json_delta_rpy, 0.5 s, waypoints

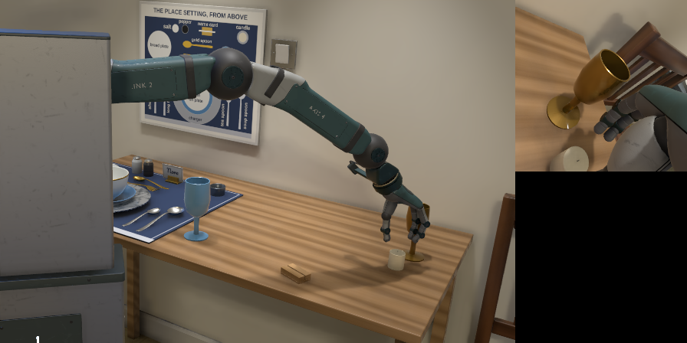R 94 -767 82, -1 2 -100, 0 -100 -2, 50, tips 16 16 124, 21 80 125, 4 82 126. Base. Camera -966 -99 583, 92 -27 -29, -27 -96 6

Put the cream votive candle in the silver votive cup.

{"arm": {"position": {"x": -0.4, "y": 0.0, "z": -42.8}, "rotation": {"roll": -0.2, "pitch": -0.2, "yaw": 0.1}, "grip": 0.60, "thumb": {"thumb_x": 0.0, "thumb_y": -5.2, "thumb_z": -0.1}, "index": {"index_x": 0.0, "index_y": 2.8, "index_z": 0.0}, "middle": {"middle_x": 0.0, "middle_y": 0.6, "middle_z": 0.0}}}
